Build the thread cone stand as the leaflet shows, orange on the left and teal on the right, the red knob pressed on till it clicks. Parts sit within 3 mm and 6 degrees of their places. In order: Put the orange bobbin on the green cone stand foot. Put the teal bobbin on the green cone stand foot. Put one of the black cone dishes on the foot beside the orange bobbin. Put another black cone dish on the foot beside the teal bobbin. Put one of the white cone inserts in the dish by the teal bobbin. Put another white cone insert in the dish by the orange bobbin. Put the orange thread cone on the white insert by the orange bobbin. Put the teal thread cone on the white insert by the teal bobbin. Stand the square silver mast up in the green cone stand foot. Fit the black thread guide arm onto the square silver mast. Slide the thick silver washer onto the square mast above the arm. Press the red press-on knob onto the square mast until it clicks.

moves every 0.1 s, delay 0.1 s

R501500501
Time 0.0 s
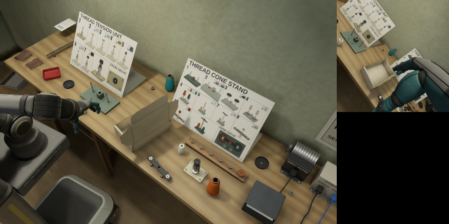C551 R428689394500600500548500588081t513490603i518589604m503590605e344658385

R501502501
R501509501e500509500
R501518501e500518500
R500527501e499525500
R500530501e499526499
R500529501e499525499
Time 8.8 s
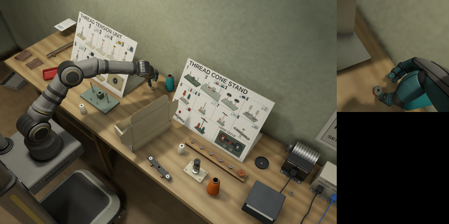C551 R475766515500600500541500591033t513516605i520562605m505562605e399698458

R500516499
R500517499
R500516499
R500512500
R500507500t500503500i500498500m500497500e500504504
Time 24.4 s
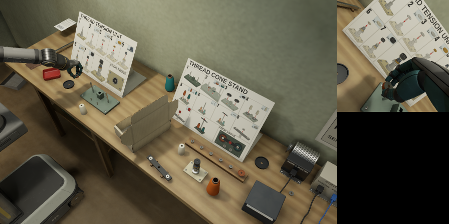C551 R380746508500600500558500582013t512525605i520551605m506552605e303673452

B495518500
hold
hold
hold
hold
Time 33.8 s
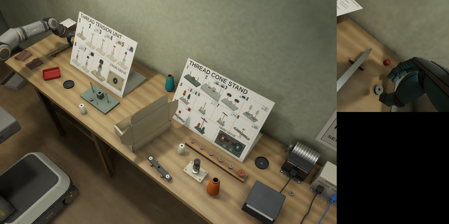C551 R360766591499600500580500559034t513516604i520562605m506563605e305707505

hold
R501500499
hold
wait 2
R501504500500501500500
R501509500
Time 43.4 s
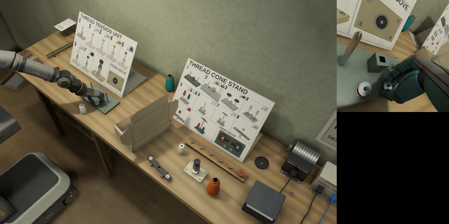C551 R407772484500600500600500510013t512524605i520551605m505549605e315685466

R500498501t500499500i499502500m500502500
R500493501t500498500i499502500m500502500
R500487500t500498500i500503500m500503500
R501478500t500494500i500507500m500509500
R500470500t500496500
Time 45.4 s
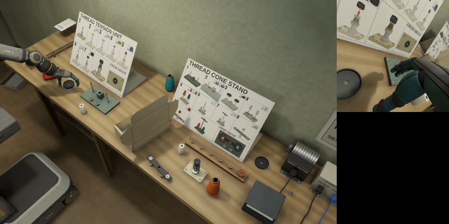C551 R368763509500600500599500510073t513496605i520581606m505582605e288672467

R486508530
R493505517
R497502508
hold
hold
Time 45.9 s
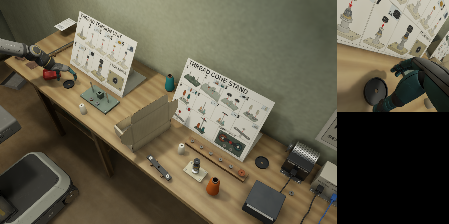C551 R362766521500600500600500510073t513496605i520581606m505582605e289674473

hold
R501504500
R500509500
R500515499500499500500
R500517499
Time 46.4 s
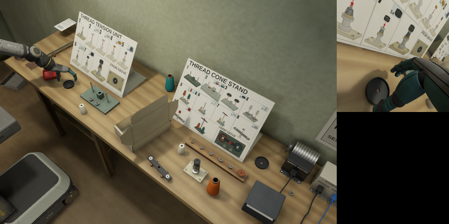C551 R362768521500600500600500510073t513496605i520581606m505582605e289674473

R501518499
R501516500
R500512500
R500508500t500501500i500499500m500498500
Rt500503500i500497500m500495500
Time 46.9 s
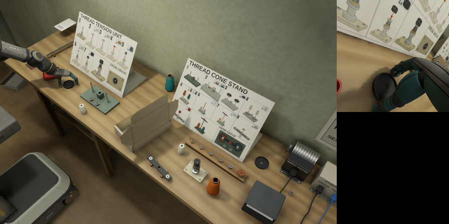C551 R362775521500600500599500511073t513496605i520581606m505582605e290676478

R501503500
Rt500503500i500497500m500495500
R500501500500500501500t500503499i500497499m500495500
R500501500m500495500
Rt500503500i500496500m500495500
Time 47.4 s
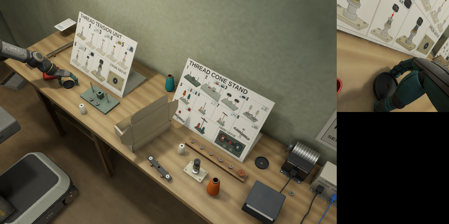C551 R362775521500600500599500511063t513501605i520576605m505577605e291677479

Rt500505500i500494500m500495500
Rt500506500i500494500m500495500
Ri500495500m500495500
Rt500499500i500501500m500495500
Rm500495500
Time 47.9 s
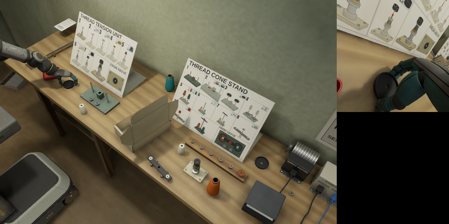C551 R362775521500600500599500511055t513505604i520572605m505573605e291677478

Rm500498500
Rt500507500i500497500m500499500
Rt500511500i499495500m500498500
Rt500512500i499494500m500496500
Rm500495500
Ri500494500
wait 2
R500496499
R501491499
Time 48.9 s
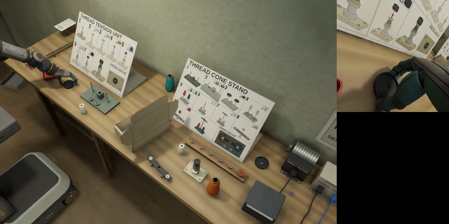C551 R362775521500600500599500511053t512506605i520572605m505572605e291677478

R505481498500498500500
R510473496500496500500
R518464493500492500500
R525459490500489500500
R533457487500486500500
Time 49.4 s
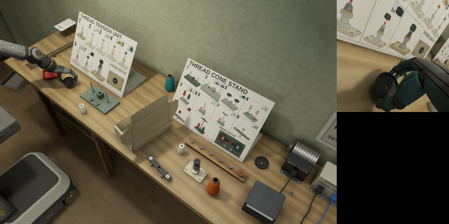C551 R365767520500600500599500515053t512506605i520572605m505571605e290674473

R538458484500484500500
R543463481500483500500
R546469479500481500500
R548480477500481500500
R547490477501481500500
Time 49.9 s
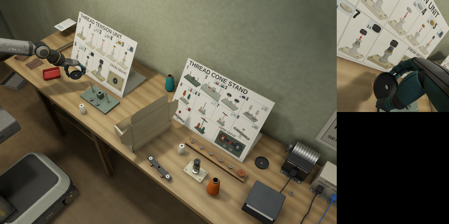C551 R381750513499600500593501538053t512506605i520572605m505571605e295674465

R540500480501484500500
R530507485501487499500
R518511491500492499500
R509511495
R503508499
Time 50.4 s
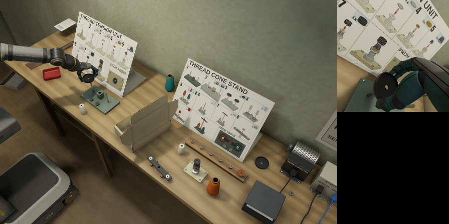C551 R398749505499600501582500558053t512506605i520572605m505571605e308679462

R501504500
Rt502511500i499494500
hold
hold
R500501501500499499500
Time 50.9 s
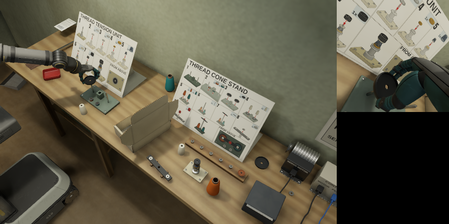C551 R399751505500600500581500559053t513506605i520572605m505571605e309680461

R500503501499499498500
R500505501t500510500
R500506500
R501506500
R501507500
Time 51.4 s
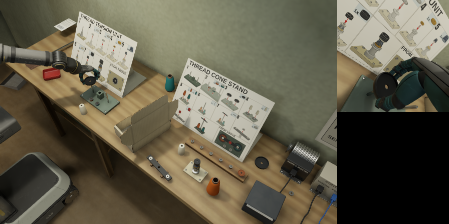C551 R399753505501600499581499559053t514505605i520572605m505571605e309680462

R500509500
R500512500t499511499
R500516500
R500520500
R500524500
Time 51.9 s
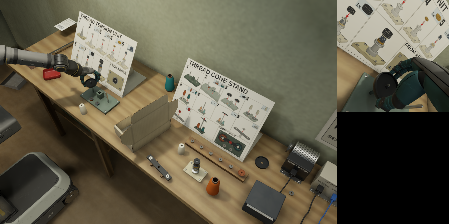C551 R399757505501600500581499559053t513506604i520572605m505571605e311681462

R500524500
R500523500
R500520500
R500516500
R500513500
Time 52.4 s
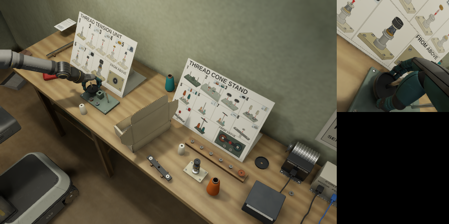C551 R399767505501600499581499559053t512506604i520572605m505571605e315683462

R500510500
R500508500
R500505500
hold
hold
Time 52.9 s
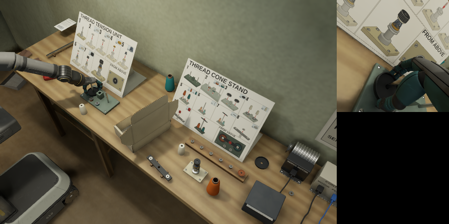C551 R399772505501600500581499559053t512506604i520572605m505571605e317685461

R500500500t500508500i500496500m500496499
Rt500503500i500499500m500499500
R500499500t500499500i500501500m500501500
R500498500t500499500i500501500m500501500
R500493501t500498500i500502500m500502500
R500486502t500499500i500501500m500501500
R500474503t500497500i500503500m500503500
R500463505t500492500i500508500m500509500
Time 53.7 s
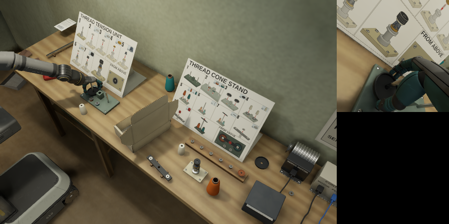C551 R398770505501600500581499559058t512503604i520574605m505574605e316684462

R500452507t500493500m500508500
R499445509
R499441511
R499440511
R499439511
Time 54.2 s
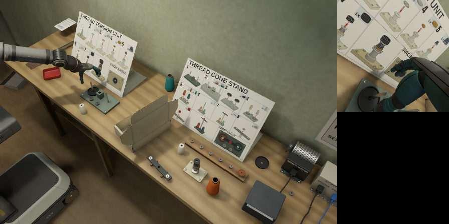C551 R398749508501600500581499559073t512496604i520582605m505582605e308680463

R499439511
R498439511
R498440512
R499443511
R499448510
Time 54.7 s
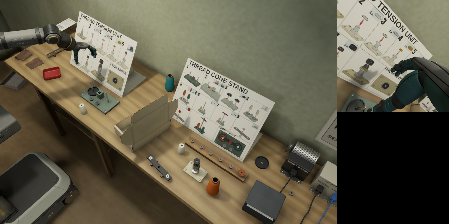C551 R397722513501600500581499559073t512496604i520582605m505582605e305678465

R500458508
R499468506
R500482503
hold
hold
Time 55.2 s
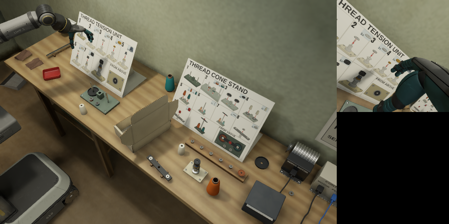C551 R397704517501600499581499559073t512496604i520582605m505582605e309681468

hold
hold
B500497500
B501493500
B502487500
B502482500
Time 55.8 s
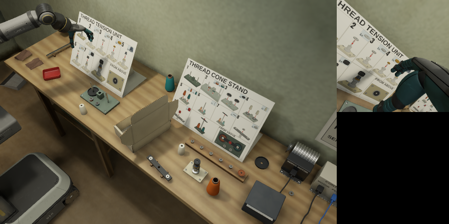C551 R398704516501600499581499559073t512496604i520582605m505582605e310681467

B503476500
B503471501
B504466501
B504461500
B505456500
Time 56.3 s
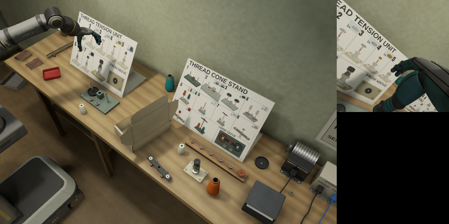C551 R408704509501600499580499559073t512496604i520582605m505582605e321681460

B506451501
B507447501
B507443501
B507440501
B507436501
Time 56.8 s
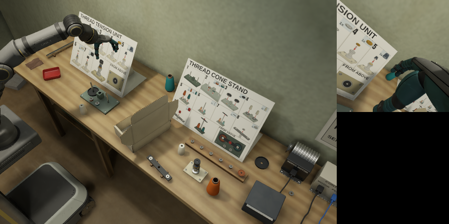C551 R430704496501600499580499560073t512496604i520582605m505582605e343681447

B508433500
B508430501
B508428501
B509426501
B509424501
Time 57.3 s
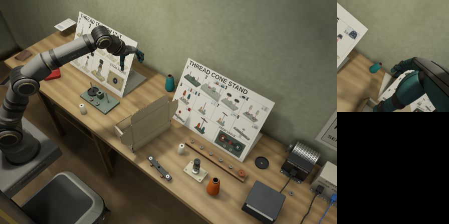C551 R460704478501600499580499560073t512496604i520582605m505582605e372681428

B509423501
B509422501
B509422501
B509421501
B509422501
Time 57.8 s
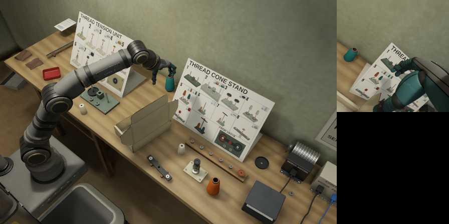C551 R494704458501600499580499560073t512496604i520582605m505582605e406681408

B509422501
B509424501
B509425501
B509427501
B508429501
